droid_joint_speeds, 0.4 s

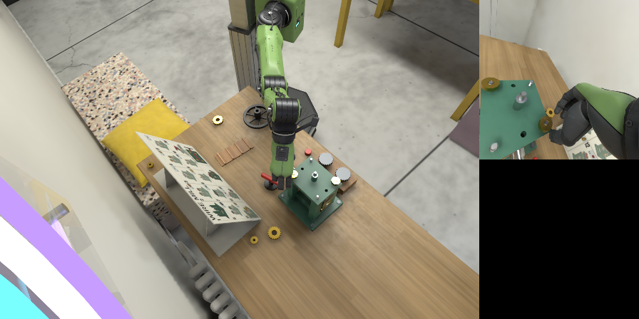R joints 81 60 47 -97 13, 428 -740 189, 0 1 -100, 34 -94 -1, 31, tips 15 23 124, 24 70 125, 6 69 125, -10 40 66. Torso joints 520. Base. Camera 612 -1135 1071, -34 38 -86, 86 50 -11

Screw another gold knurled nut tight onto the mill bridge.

[-0.14, -0.07, 0.24, -0.16, -0.01, 0.66, 0.000, 0.000, 0.000, 0.000, 0.000, 0.000, 0.000, 0.000, 0.000, 0.000, 0.000, 0.000, 0.000, 0.000, 0.000, 0.000]
